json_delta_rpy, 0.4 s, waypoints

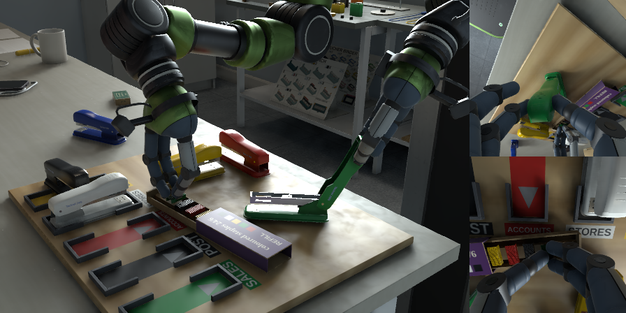R 520 -107 797, 0 0 -100, 13 -99 0, 0, tips 0 -7 145, 12 7 146, -12 7 146. L 330 82 868, 23 -33 -91, 88 48 5, 27, tips 0 12 144, 12 -41 147, -12 -23 149. Camera 873 525 1160, -54 -74 -40, -80 59 -1

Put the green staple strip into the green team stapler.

{"right": {"position": {"x": -45.5, "y": 42.1, "z": 30.6}, "rotation": {"roll": 4.6, "pitch": 0.4, "yaw": -24.8}, "thumb": {"thumb_x": 0.0, "thumb_y": 8.3, "thumb_z": -3.7}, "index": {"index_x": 0.0, "index_y": -5.3, "index_z": -2.6}, "middle": {"middle_x": 0.0, "middle_y": -5.7, "middle_z": -2.2}}, "left": {"position": {"x": 0.0, "y": 0.3, "z": -0.2}, "rotation": {"roll": 0.2, "pitch": -0.2, "yaw": 0.1}, "grip": 0.09, "thumb": {"thumb_x": 0.0, "thumb_y": -15.6, "thumb_z": -7.9}, "index": {"index_x": 0.0, "index_y": -0.4, "index_z": 0.0}, "middle": {"middle_x": 0.0, "middle_y": 21.9, "middle_z": -6.7}}}
